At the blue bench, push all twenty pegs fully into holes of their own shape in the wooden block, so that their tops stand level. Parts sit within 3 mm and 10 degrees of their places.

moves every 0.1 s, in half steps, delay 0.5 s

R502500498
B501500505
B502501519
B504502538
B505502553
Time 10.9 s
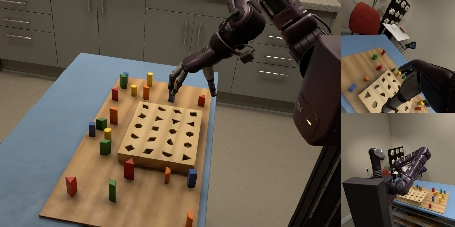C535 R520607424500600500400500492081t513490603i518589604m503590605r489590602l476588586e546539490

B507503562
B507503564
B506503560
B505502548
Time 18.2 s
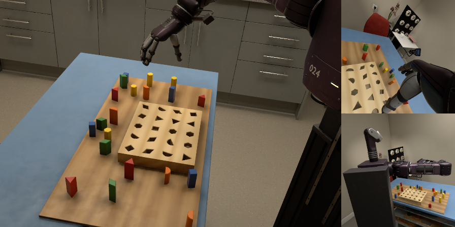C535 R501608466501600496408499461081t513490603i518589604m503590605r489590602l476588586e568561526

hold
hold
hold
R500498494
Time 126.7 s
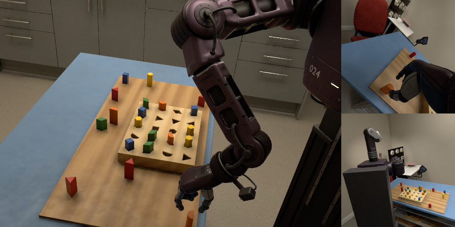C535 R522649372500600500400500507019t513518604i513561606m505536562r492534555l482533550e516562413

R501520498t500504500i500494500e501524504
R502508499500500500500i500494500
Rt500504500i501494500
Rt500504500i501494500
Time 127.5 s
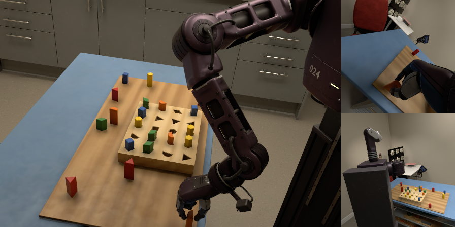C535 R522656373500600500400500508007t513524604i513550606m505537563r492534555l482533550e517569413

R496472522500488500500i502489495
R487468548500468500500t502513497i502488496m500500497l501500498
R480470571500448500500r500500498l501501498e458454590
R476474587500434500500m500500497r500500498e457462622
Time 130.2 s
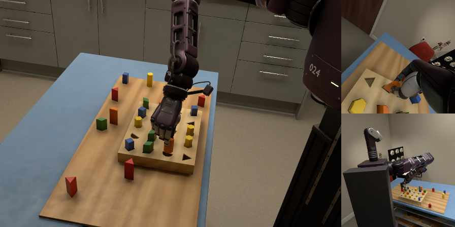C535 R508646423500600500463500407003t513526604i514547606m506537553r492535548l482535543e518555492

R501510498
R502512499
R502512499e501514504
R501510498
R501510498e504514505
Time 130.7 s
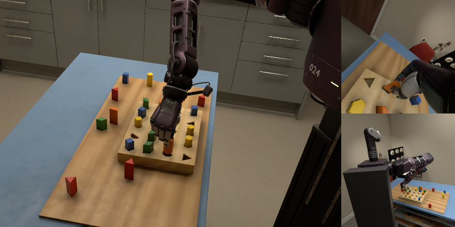C535 R507646423499600500464500407003t513526604i514547606m506537553r492535548l482535543e518555492

R501510498e503516503
R502512499e503516503
R502512499e503514503
R502510499e502514501
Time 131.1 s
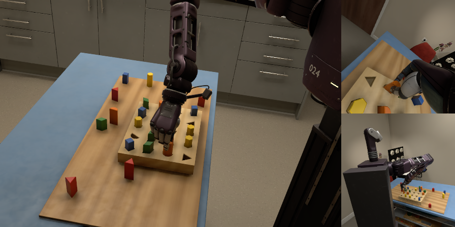C535 R507649423499600500465500406003t513526604i514547606m506537553r492535548l482535543e518557492

R502506499e500504500
Re501500502
hold
hold
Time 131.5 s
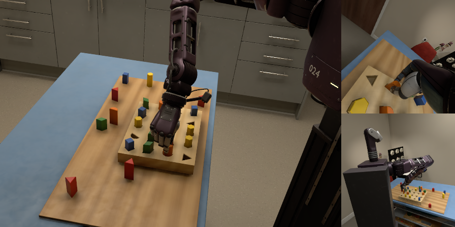C535 R507651423499600500465500406003t513526604i514547606m506537553r492535547l482535543e518560492

Rt501509497i501490496m500501499r500501500e503506503
R499498498t501504499i501496499m500501500
R499496498t500499500i500501500m500499500r500499500e504502505
R501494498t500497500i500503500m500499500r500499500e504500507
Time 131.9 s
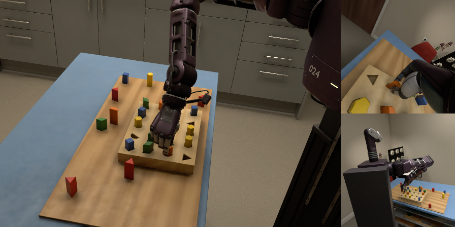C535 R507652423499600500465500406003t513526604i514547606m506537553r492535547l482535543e518561492

R502498499t500495500i500504500e504502505
Rt500489500i499514499m500500502r500500502l500499502e504504505
R501500498t500494500i499511499m500500506r500499505l500498504
R501494498t500498500i499507500m500500505l500500503e504500507
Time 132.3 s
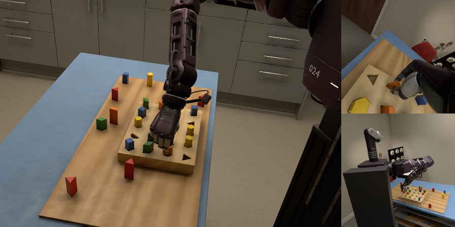C535 R507652423499600500465500406005t513526604i514548606m506538553r492536548l482535543e518562492

R500480500m500500505l500500502e508492514
R493466506m500500504r500500502l500500501e508478514
R474464518l500500501e509466516
R457470530r500500503l501499503
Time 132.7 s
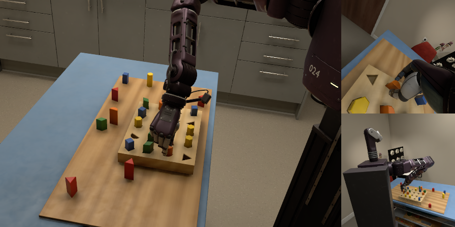C535 R507652423499600500465500406017t513518604i513557605m506537554r492534549l482534544e519562493

R448480535502502499500e503462503
R447490533502502499500e503476503
R451496532e503490503
R451498532500502500500e503498503
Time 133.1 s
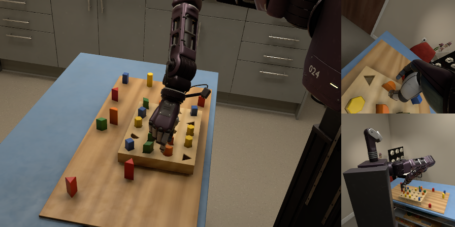C535 R506647424499600500465500406019t513518604i512561606m506536561r492533553l482533547e520560495

R451500532e511516515
R453502531
R452502533500500500500
R438502544500502500500
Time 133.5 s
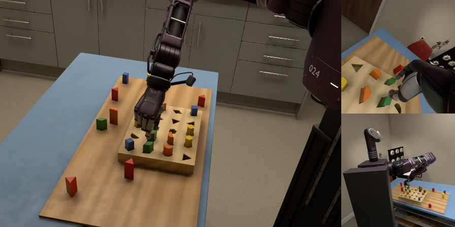C535 R495643431500600501464501407019t513518604i512561606m506536562r492533556l483533550e521554496

R424502552
R419506556501502502500
R418508554499502502500
R428514547
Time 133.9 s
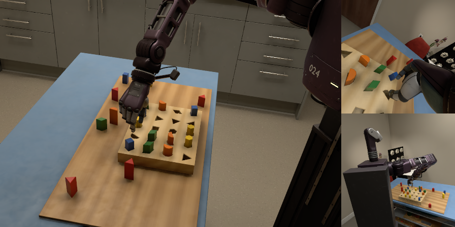C535 R486644437500600501463501407019t513518604i512561606m506536562r492533556l483533550e523556499

R443518540501502502500
R464524526
R483524512
R496514501
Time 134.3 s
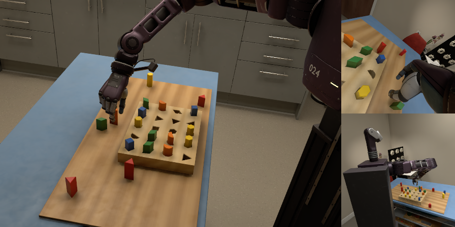C535 R469645449500600500462500408019t513518604i512561606m506536562r492533556l483533550e524565500

R502504499
hold
hold
hold
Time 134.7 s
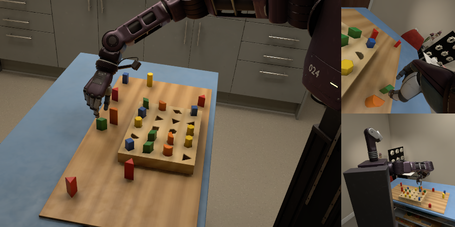C535 R458649456500600500461500408019t513518604i512561606m506536562r492533556l483533550e521572494

hold
hold
R504496499
hold
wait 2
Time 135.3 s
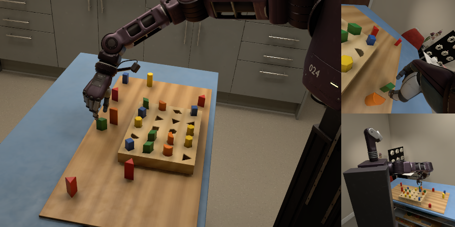C535 R457651457499600500461500408019t513518604i512561606m506536562r492533556l483533550e520574492

R501522498500498500500t499505500i500493500
R501542498
R503540497499498498500t500504500i501493499
R504520499t501504500i501493500
Rt500504500
Rt500504500i500495500
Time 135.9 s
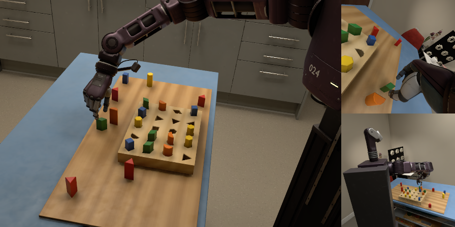C535 R458650457499600500461500408019t513518604i512561606m506536562r492533556l483533550e521574493

Rt500501500i500497499
Rt501505498i501493497r500500499
Rt501510497i502489496m500500498r500500497l500500498
R501496498t501512496i502488496m500500497
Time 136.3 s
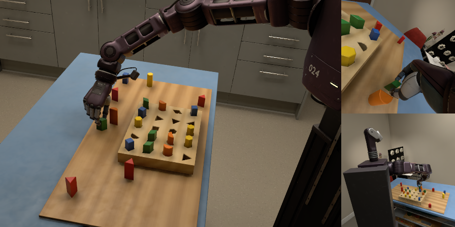C535 R458657457500600500462500408009t513523604i513552605m506536562r492533556l483533550e520580489

R501480498500502500500r500500497l501500498e508496512
R504458499500504500500t501512497m500500497l501500498
R511434503500512500500r500500498
R521420506501520502500m500500497r500500498l500500498
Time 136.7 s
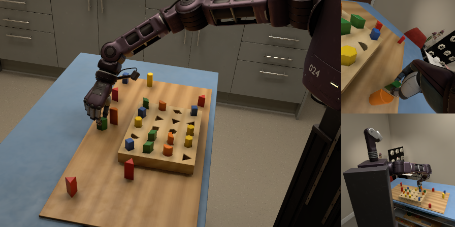C535 R458658457500600500462500408007t512524605i513550605m506536562r492533556l483533550e520580489

R546424513502526499500
R571438520500530500500m500500497r500500498l500500498
R592458527500532500500
R603476529499532498500
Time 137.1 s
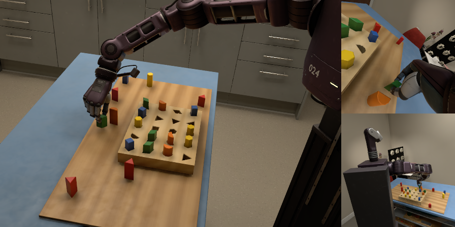C535 R458654457500600500461500408005t513525604i513549605m506537559r492533552l483533547e521578491

R609486530498532499500m500501498r499501499l500501499
R609490530498532499500
R609492530499532498500
R607496528499532498500r500501499l500501499e603498538
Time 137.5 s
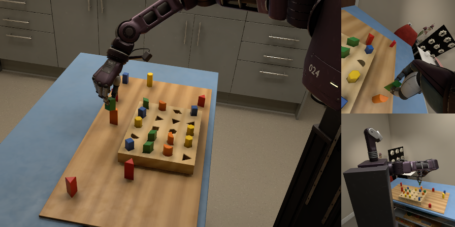C535 R466639460499600501445501416005t513525604i513549605m506537555r492533550l483533545e530565506

R603506529499532498500e603506529
R594518526499530498500
R573538520500526500500
R547554511500518500500e517510501
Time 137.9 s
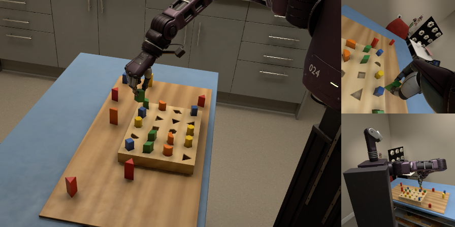C535 R488635467499600500427500431006t513525604i513549605m506538553r492534549l482533544e550561520

R520550504501510498500e482502497
R506540500501504498500e474500495
R499522498e480498498
hold
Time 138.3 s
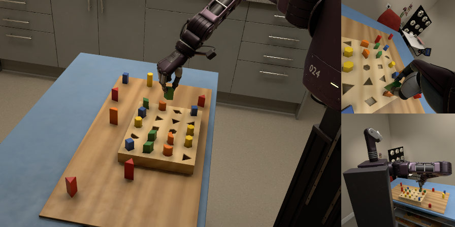C535 R506635473500600500415500447006t513525604i513549605m506538553r492535548l482534543e571561527

hold
hold
hold
hold
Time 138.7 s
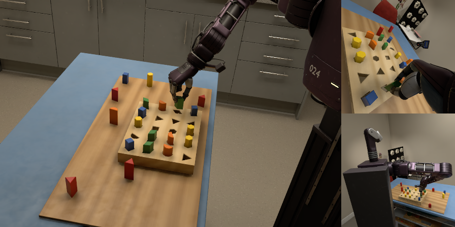C535 R515646475500600500409500458006t513525604i513549605m506538553r492535548l482534543e571563527

R499500496
R497502497
hold
hold
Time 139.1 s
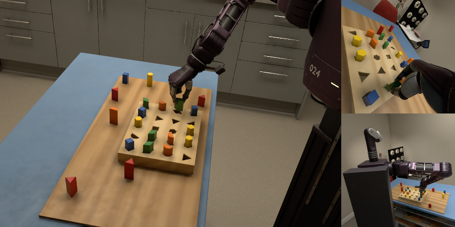C535 R515647475500600500409500458006t513525604i513549605m506538553r492535548l482534543e570562527

hold
hold
R499504496499502498500
R499508496
R499510498
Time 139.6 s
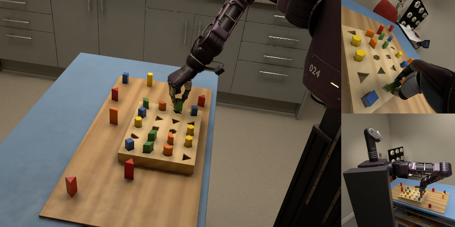C535 R515647475500600500409500458006t513525604i513549605m506538553r492535548l482534543e569562527

R499512498e487498498
R499512498e484498496
R499512498e484498496
R499510498
R501510498
R501510498
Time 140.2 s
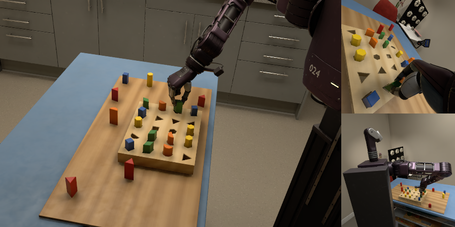C535 R515649475501600500409501459006t513525604i513549605m506538553r492535548l482534543e568563526

hold
hold
hold
Re491496498
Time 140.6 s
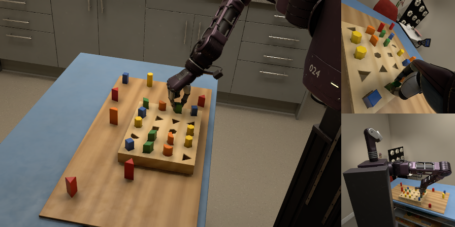C535 R514651475501600500409501459006t513525604i513549605m506538553r492535548l482534543e565562526

Re484490496
hold
Re482492497
hold
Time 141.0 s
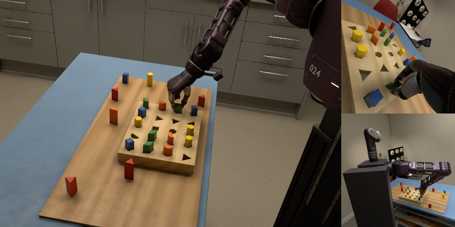C535 R515652475501600500409501458006t512525604i513549605m506538553r492535548l482534543e564563525

hold
hold
hold
hold
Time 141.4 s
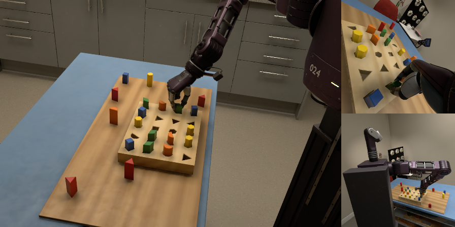C535 R515652475501600500409501459006t512525604i513549605m506538553r492535548l482534543e562561525

Rt502511497i502490496r500501499l500501500
Rt501505499i501495499r500501500
R499500498t500499500i500501500r500499500l500499500
R499498498t500498500i500502500r500499500l500499500
R499496498t500496500i499504500
R499498496t500489500i499514500m500499502r500500502l500500501
R501502496m500500504r500499505l500499502
R501500498t500495500m500498506r500500504l501499505
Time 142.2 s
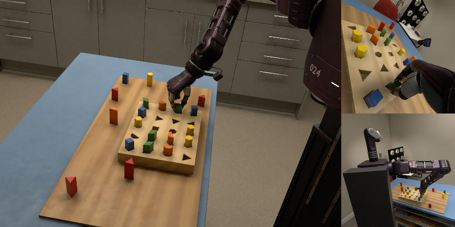C535 R515652475501600500409501459006t512525604i514549605m506538553r492535547l482535543e561560525

R500492500m499499506r500500502
R498476501m499500505r500500502
R496460507500496500500r500499502
R486456529500490500500m500501502r500500502l500500501
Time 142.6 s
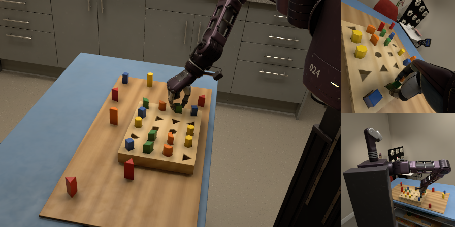C535 R514652475501600500409501459015t512519604i513556606m506537553r492534548l482534543e561560525

R475460556500484500500i500499500m500500501r500500502l500500501
R462474581500478500500l500500502
R452490596501474502500e436426474
R445500600501474502500e426450470
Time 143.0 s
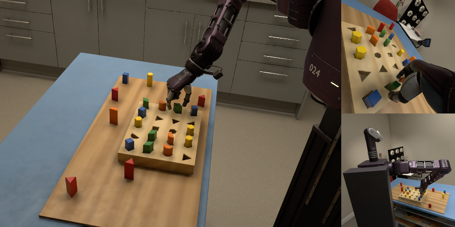C535 R514650475501600500409501459024t512514604i512565606m505536560r492534552l482533548e562560525

R442506612500468500500
R447512616501464496500
R453512608501470498500
R456510595501478502500
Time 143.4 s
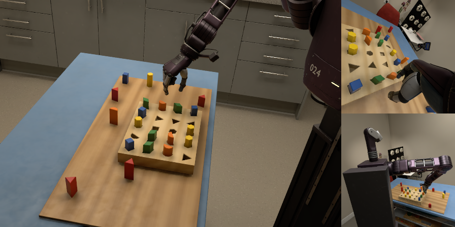C535 R510642486502600500414501449024t512514604i512564606m505537562r492533555l482533549e566550526

R463512584501482502500
R476518559502490499500
R485520534502496499500
R493512512
